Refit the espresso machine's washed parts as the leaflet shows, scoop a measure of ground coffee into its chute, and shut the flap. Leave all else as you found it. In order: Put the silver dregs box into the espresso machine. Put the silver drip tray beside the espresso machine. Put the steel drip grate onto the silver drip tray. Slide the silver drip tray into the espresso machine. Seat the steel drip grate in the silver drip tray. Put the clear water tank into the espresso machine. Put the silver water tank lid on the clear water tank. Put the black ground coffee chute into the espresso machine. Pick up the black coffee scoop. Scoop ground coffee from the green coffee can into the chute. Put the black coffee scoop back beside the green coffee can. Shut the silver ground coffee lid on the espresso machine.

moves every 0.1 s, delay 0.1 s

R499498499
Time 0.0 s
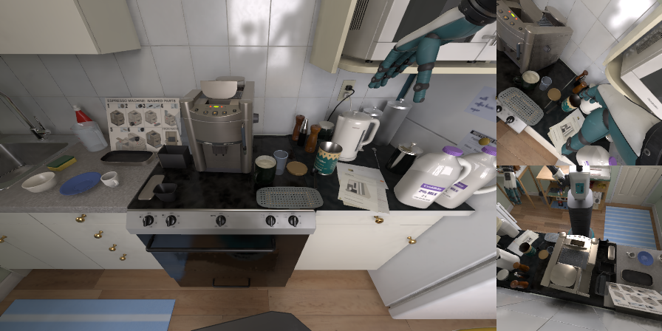C539 R582526352500600500481500598096t515488623i521606624m504606625r487607622l472604602e586487249

R499496499
R499490499e502493500
R498482499e502484500
R498473499e501476499
R498469499e499474501
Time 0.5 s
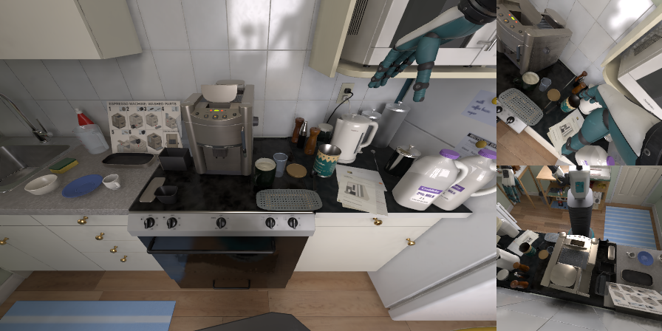C539 R582525353500600500481500598096t515488623i521606624m504606625r487607622l472604602e585488249

R499471499e500476501
R499476500e503478501
R499479500e504479500
R499478500e504479500
R499477500e503479501
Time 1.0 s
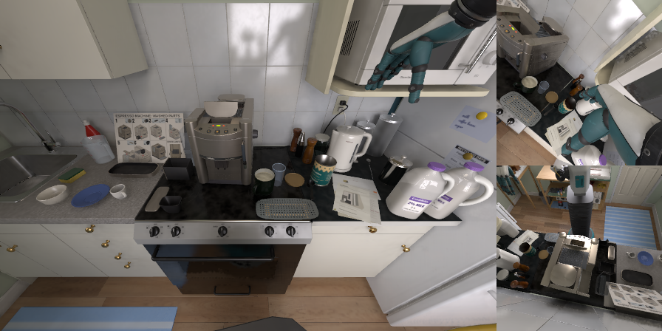C538 R581525355500600500481500598096t515488623i521606624m504606625r487607622l472604602e584488252

R499478500e503479501
R498480500e505480500
R498485500e508483499
R499491500
R499497500
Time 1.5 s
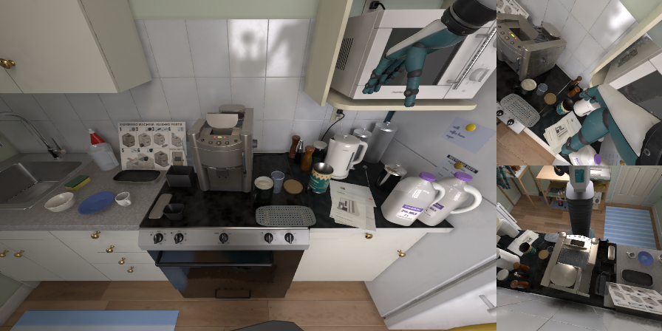C537 R581527356500600500481500598096t515488623i521606624m504606625r487607622l472604602e584488253

hold
hold
hold
hold
R508502501501500500500
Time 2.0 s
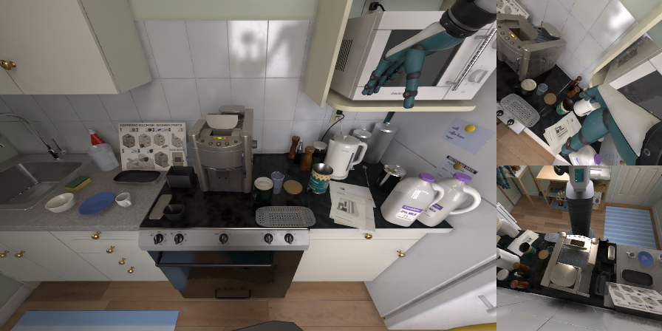C537 R581527356500600500481500598096t515488623i521606624m504606625r487607622l472604602e585487253

R519507502502501499500
R529513504504501499500
R533516505504501499500
R533519507505501499500
R530520508505501499500
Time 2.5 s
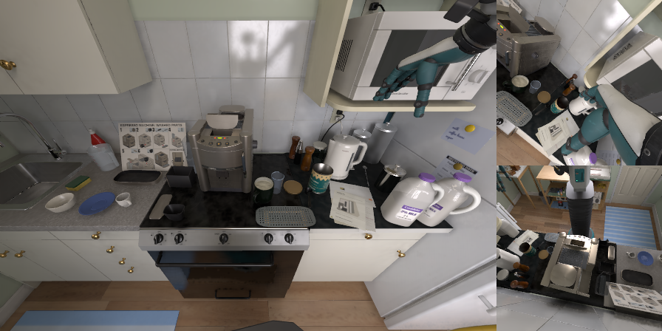C537 R593533358500600505482495598096t515488623i521606624m504606625r487607622l472604602e595495252

R525521510506501499500
R522522512507501499500
R519523514508500499500
R516523515508500499500
R511521515508500499500
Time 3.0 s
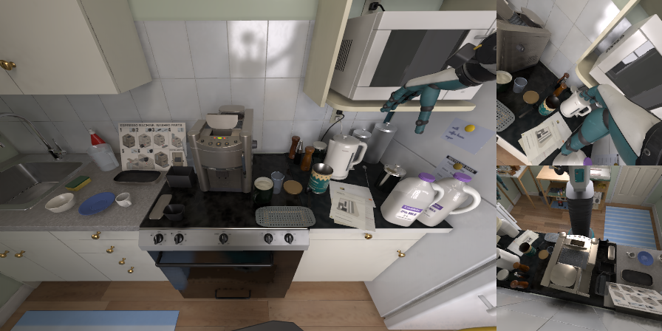C537 R606545364501599517483484597096t515488623i521606624m504606625r487607622l472604602e612515254

R505520514507500500500
R494528513503498505500
R484539512499496511500
R478546511497495515500
R478547509497496516500
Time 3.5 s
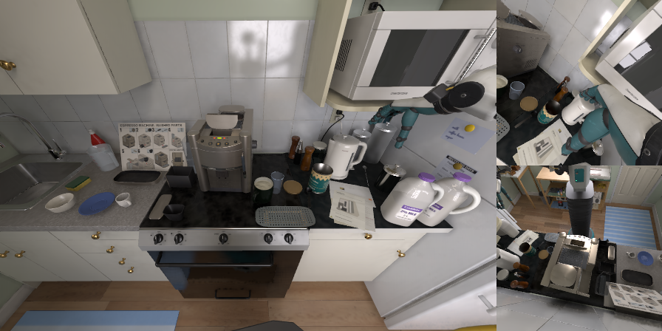C537 R604561371491597522482477596096t515488623i521606624m504606625r487607622l472604602e619535259

R478545507497496516500
R477542505498496515500e503551511
R475541504498497515500e501549510
R473541503497497516500e499547508
R473539501497498516500e498532506
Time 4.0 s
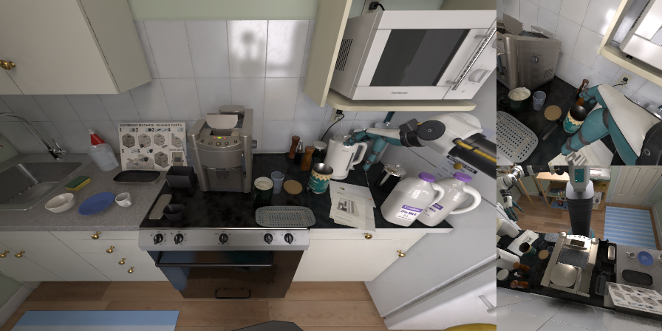C537 R592583374464592516483476596096t515488623i521606624m504606625r487607622l472604602e621555264

R472539500497498516500e497534504
R472539498497499516500
R473535498497499516500
R473533497497499516500
R473532496497500515500
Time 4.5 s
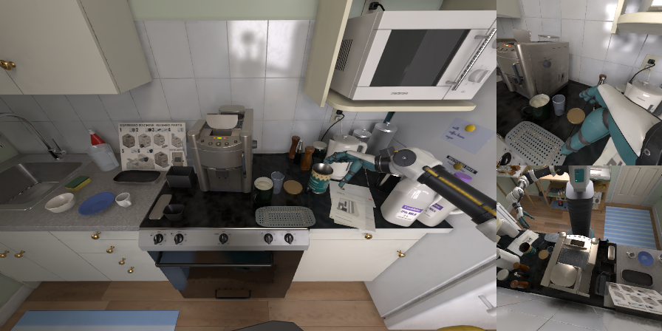C537 R578602374439579510486478596096t515488623i521606624m504606625r487607622l472604602e619572265

R474530495497501515500
R475528495497501514500
R482517496498500509500
R491507498
hold
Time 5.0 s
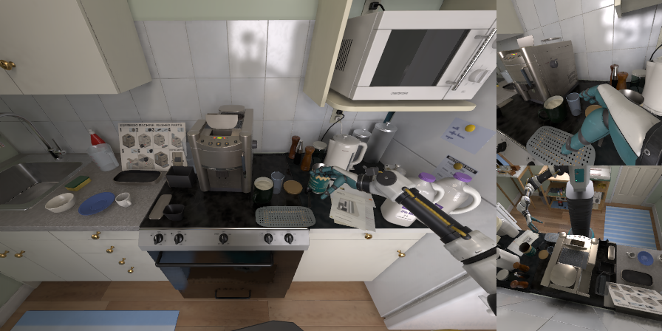C537 R567615372424565507491480597096t515488623i521606624m504606625r487607622l472604602e615587265

R499498500500500500500
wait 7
R498498499
R498497499
hold
hold
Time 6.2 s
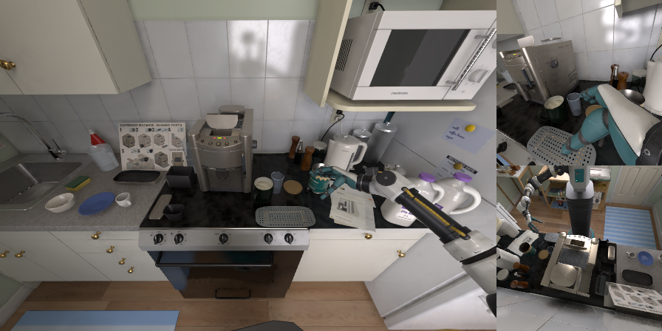C537 R567614372424565507491480598096t515488623i521606624m504606625r487607622l472604602e615587265

hold
R496498506503498493500t500503501i500499500m500499500r500499500l500499501
R495497513507497486500t500507502i500496501m500498500
R493494518508497482500t500503501i500498501r500499500
R493491519507499482500t500498500i500501500
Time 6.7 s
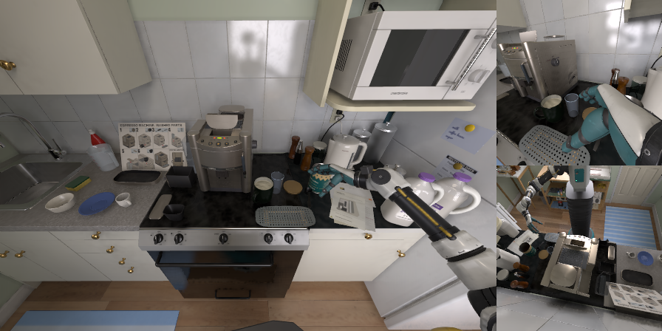C537 R566614375432573509486475596096t515492624i521603625m504605625r487606622l472603603e612592267

R492486518507501481500
R492482516507502481500
R492477512507503481500
R492472508506504481500
R492466503506505481500
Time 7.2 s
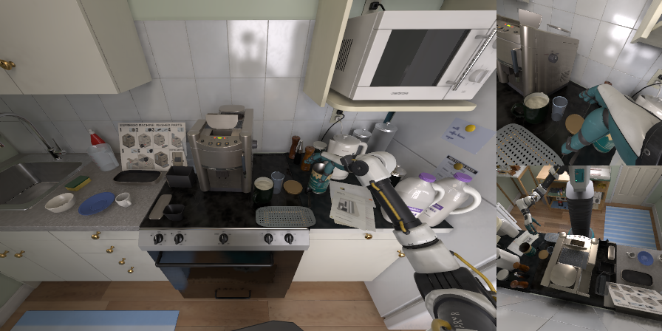C537 R564607383458589519479470593096t515489623i521605625m504605625r488605622l472603603e601603277

R492462498507506481500
R492458490507507482500
R493455483507507483500
R495454476507508484500
R497455471506508485500
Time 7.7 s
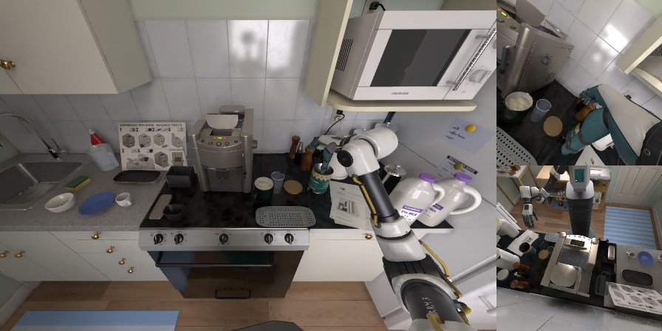C537 R562588380489594533480466592096t515489623i521605625m504605625r488605622l472603603e590607286

R498460468505508486500
R499466469504507489500
R499475473503505492500
R499481478502504494500
R499490486501502496500
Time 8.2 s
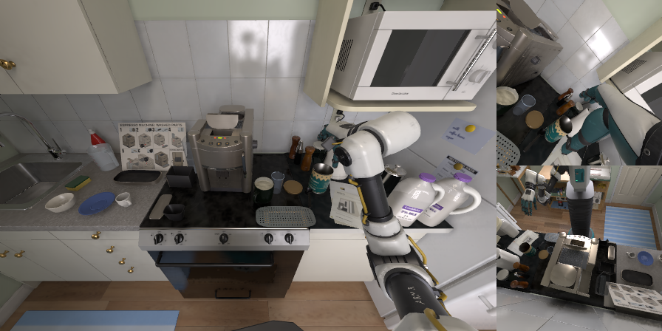C537 R564571367511591541484461591096t515489623i521605625m504605625r488605622l472603603e584607293

hold
hold
hold
hold
hold
R497497499
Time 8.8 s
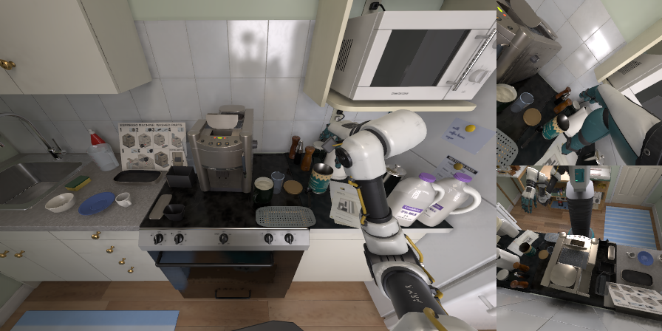C537 R564570364514590541484461591096t515489623i521605625m504605625r488605622l472603603e582607294

hold
hold
hold
R498498500
B502503502
B506509504
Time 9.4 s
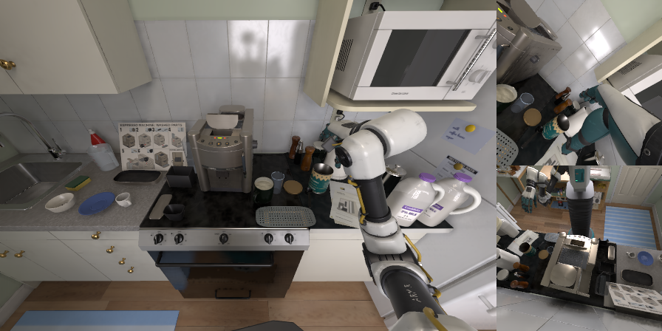C537 R564570364514590541484461591096t515489623i521605625m504605625r488605622l472603603e582607295

B511517507
B516524511
B521531514
R494499503 B525537516
B528542519
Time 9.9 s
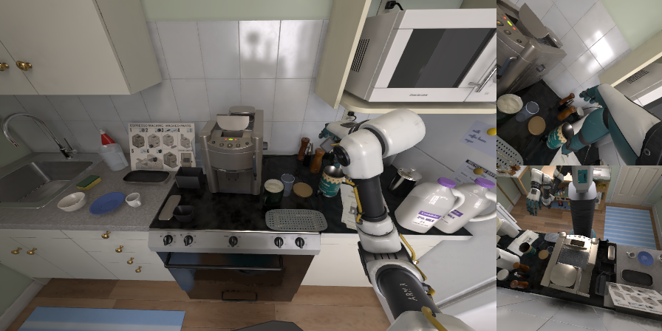C537 R562570364513590541484461591096t515489623i521605625m504605625r488605622l472603603e578607296

B531547522
B533552524
B535555524
B538559526
B539561527
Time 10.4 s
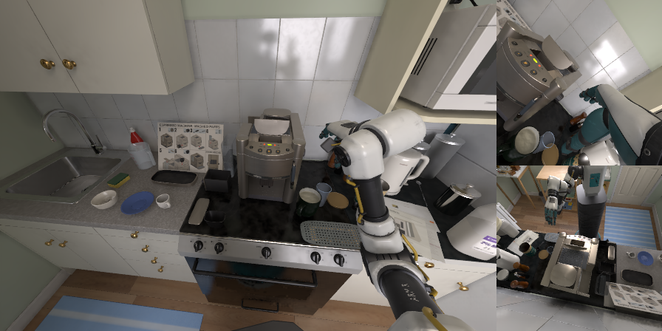C537 R563570364514590541484461591096t515489623i521605625m504605625r488605622l472603603e580607295

B539561528
B540562528
B540561527
B539561527
B537557526
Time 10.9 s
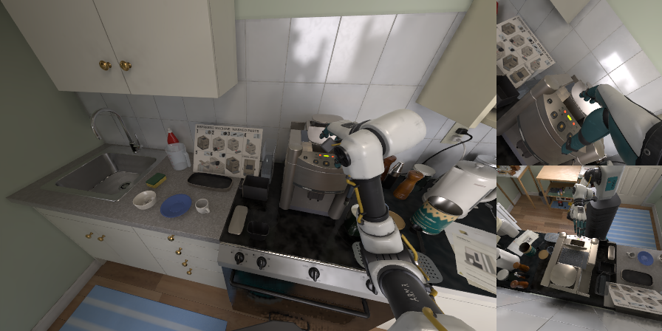C537 R562570364513590541485461591096t515489623i521605625m504605625r488605622l472603603e574608297

R477497510 B535555525
R483497510 B533551523
R494498507501500500500 B530546520
B526539517
B522534515
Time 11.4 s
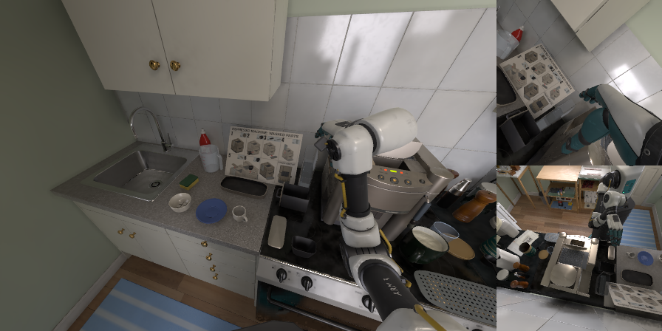C537 R559569365513590541484461591096t515489623i521605625m504605625r488605622l472603603e568609300

B518528513
B514521510
B510515507
B505508504
hold
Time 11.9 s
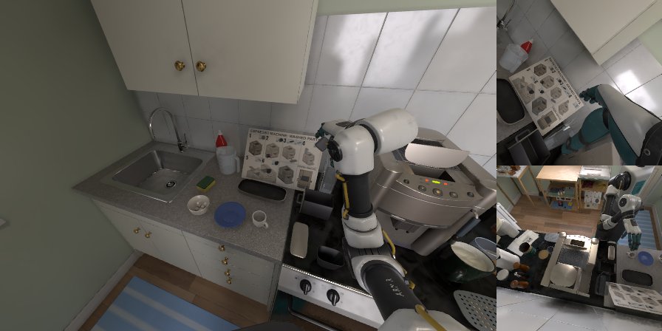C537 R559570365513590541484461591096t515489623i521605625m504605625r488605622l472603603e568609300

hold
hold
hold
hold
R492508511498503499500
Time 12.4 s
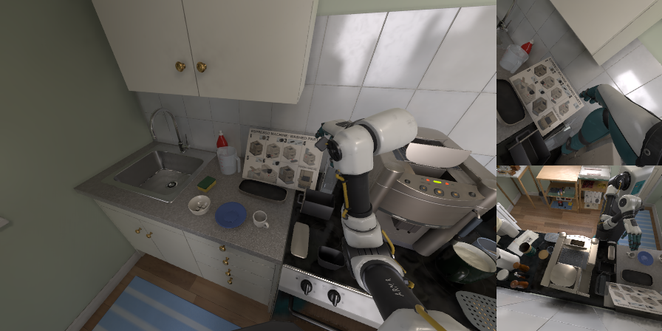C537 R559570365513590541484461591096t515489623i521605625m504605625r488605622l472603603e565609302

R497518515496506500500
R501529518494508500500
R504537518493509499500
R504544518492510498500
R503549517490511497500
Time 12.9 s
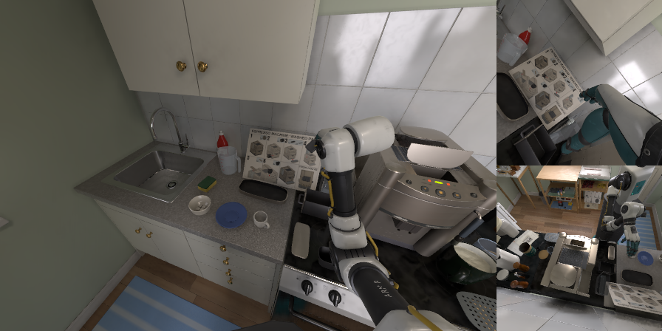C537 R560580370516593533492468594096t515489623i521605625m504605625r488605622l472603603e558613300

R501552515489512495500
R501553513488511494500
R500553511488511492500
R501552510488511491500
R499550509489510489500
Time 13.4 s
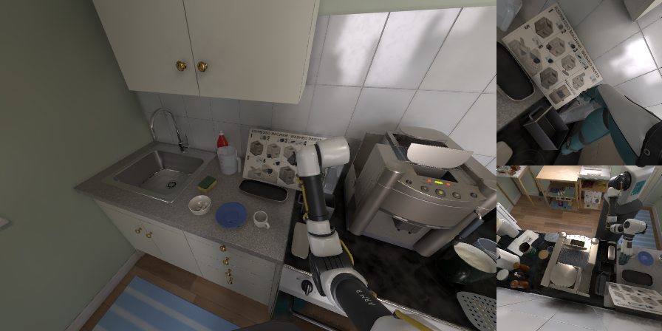C537 R563605375527596510509487599096t515489623i521605625m504605625r487605622l472603603e545621296

R498546509490509487500
R497540510491507485500
R498535512492506483500
R501529516494505482500
R504526519495503482500
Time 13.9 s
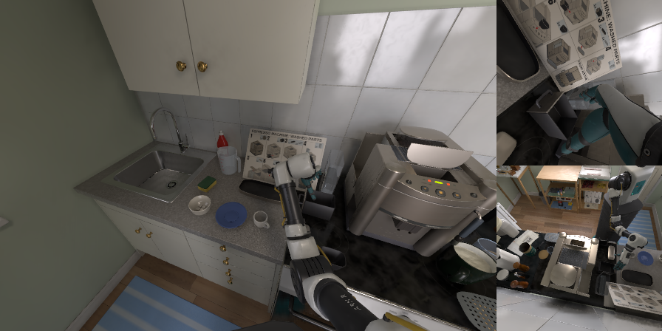C537 R564626379548587489522500598096t515489623i521605625m504605625r487605622l472603603e533623294

R507520519496501485500
R507516517497500488500
R505509511499500493500
hold
hold
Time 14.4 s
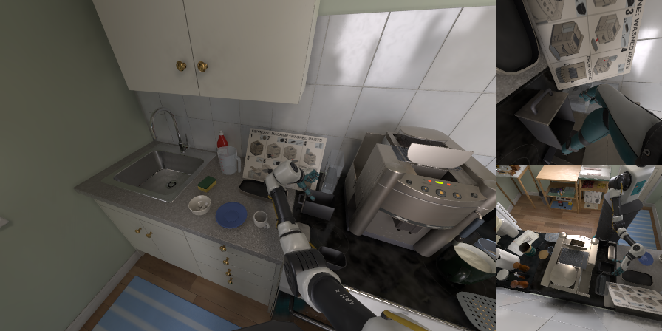C537 R568635386567572482525501597096t515489623i521605625m504605625r488605622l472603603e530620297

hold
hold
hold
hold
R499503502
R499504503
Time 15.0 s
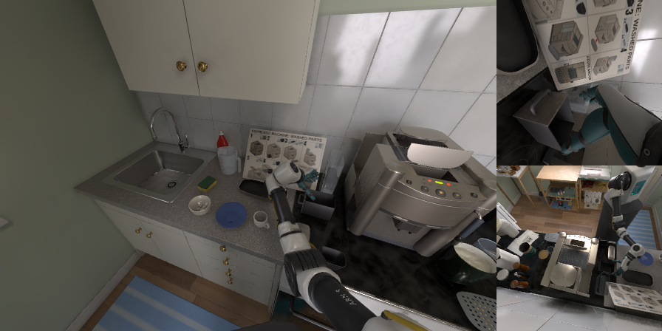C537 R568635386567572483525500597096t515489623i521605625m504605625r488605622l472603603e530620297

hold
hold
hold
R499501501
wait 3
R493508501
R489517500500500501500
R489527500
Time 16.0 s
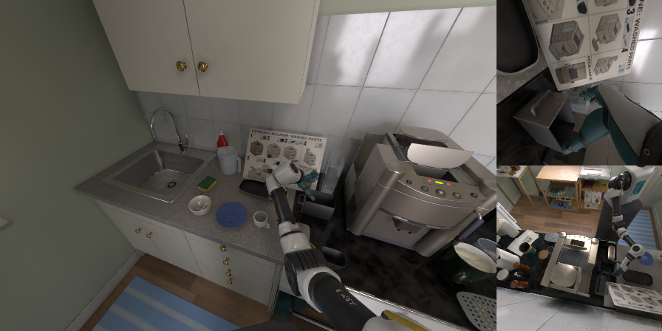C537 R568636387567572483525500597096t515489623i521605625m504605625r487605622l472603603e530620297

R495530501
R498529501
R499523501
R499514501
hold
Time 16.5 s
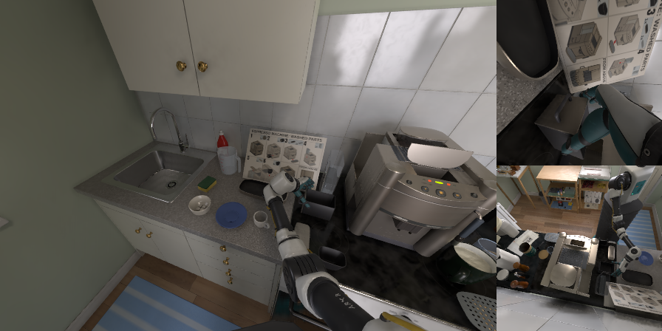C537 R566649387566573483525501597096t515489623i521605625m504605625r488605622l472603603e529622294

hold
Ri500499500
Rt500501500
Rt500508501m500488500r500488500l500493504
Rt500508501i500501500
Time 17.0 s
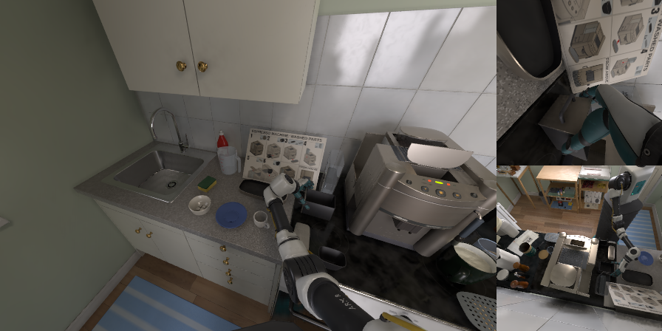C537 R566650387566573483525500597096t515490623i521604625m504604625r488605622l472603603e529623294

Rt500507501m500495500r500491500l501493504
Rt500502500i500496501
Rt500513502i500489503m500497500
Rt500525502i500484503m500492500r500497500
Rt500534500i499483503m500490500r500495500
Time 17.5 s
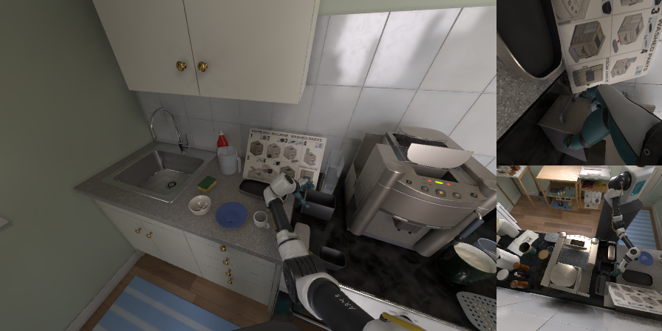C537 R566650387566573483525500597085t516498625i521601626m504596625r487595622l473593608e529623294

Rr500494500
Rt500531499i499482502m500489500
hold
Rr501493500
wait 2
R498496501
R498491501
R498485501
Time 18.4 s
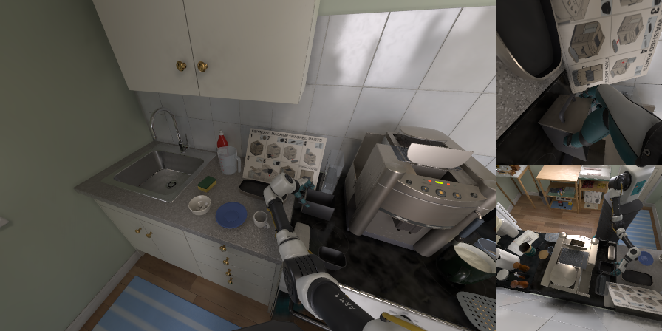C537 R566649386566573483525501597082t516500625i521599625m503596626r487594621l473593608e529623294

R499481501
R499478501t498531499i500484503m501489500
R499479500
R501487498
R504498495499500500500
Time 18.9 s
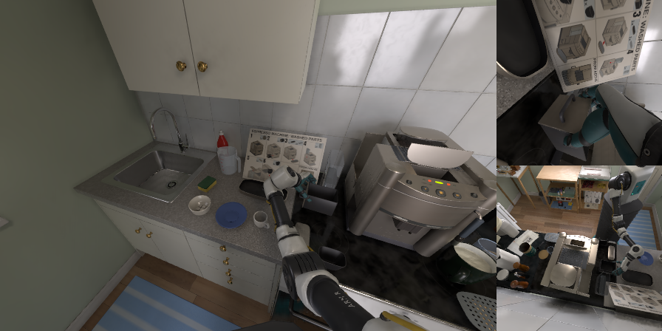C537 R566640386566573483525500597083t516500625i521600626m504596626r487594621l473593608e529622295

R511505492
R516507491499500500500
R520503493
R519499496501500499500
R512497499
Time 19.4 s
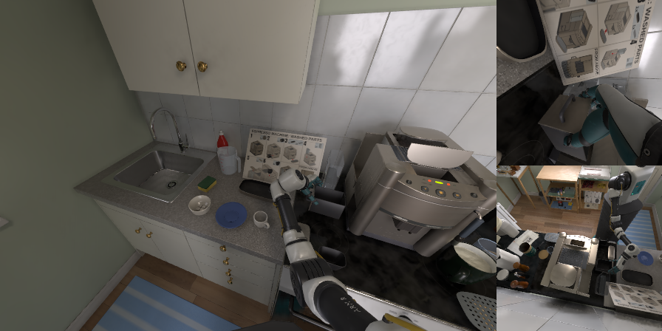C537 R573641382566573482524501597083t516500625i521600626m504596626r487594621l473593608e534624292

hold
hold
hold
hold
Rt497530499i499483502r501493501
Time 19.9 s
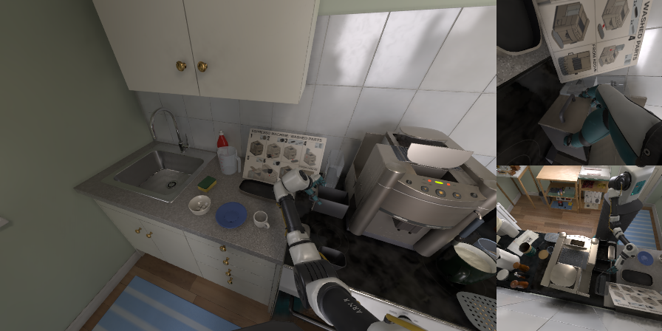C537 R576640382566573483524500597083t516500625i521600626m504596626r487594621l473593608e536625292

hold
hold
R506502498499499500500
R514503495499498500500
R520503493
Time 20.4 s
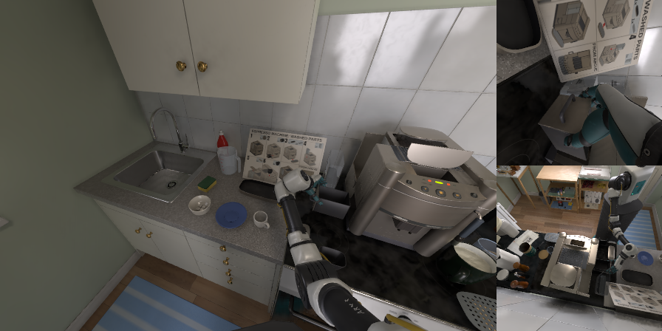C537 R578641381566573483524501597082t515500625i521599626m504596626r488595622l473593608e537625291

R520501492
R523501491
R526501490
R529501489t499530499i499485502r500494500
R528500489
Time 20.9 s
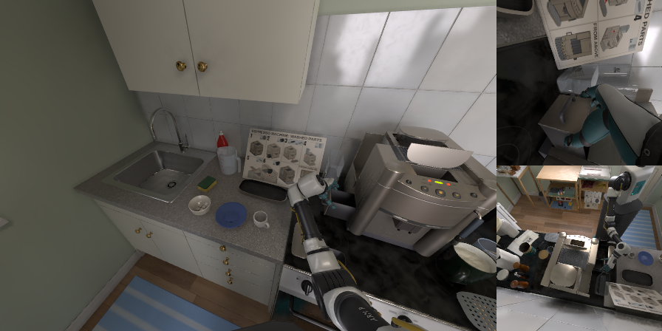C537 R590641376566573484523501597082t515500625i521599626m504596626r488595622l473593608e547627287

R525501491
R520501492
R511500496
hold
hold
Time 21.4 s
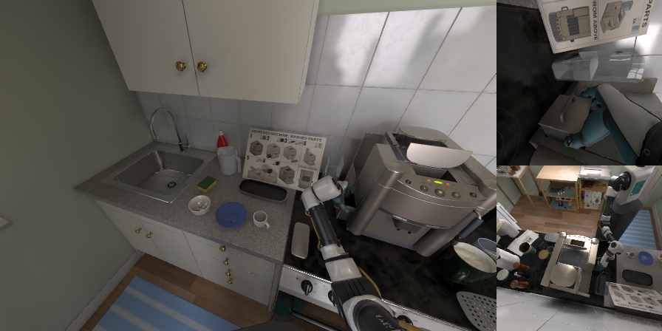C537 R600642372566573484523501597082t515500625i521599625m504596626r487595622l473593608e558628282

hold
hold
R499501501t500523500i499489502m500492500r501495501l500501500
Rt500508501i500496501m500497500r500498500
Rt500499500i500501500m500501500r500501500
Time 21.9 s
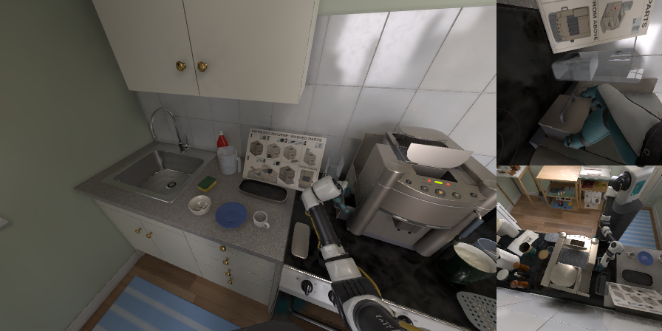C537 R600642372566573484523501597083t515500625i521600625m504596626r488595622l473593608e559627282

Rt499497500i500501500m500503500r500503500l500502499
Rt499496500i500502500m500505500r500505500l500504498
Rt500491499i500503500m500509500r500508500l499511495
Rt500490498i500504499r500507500
Rt500492497r500506500
Rt500496499
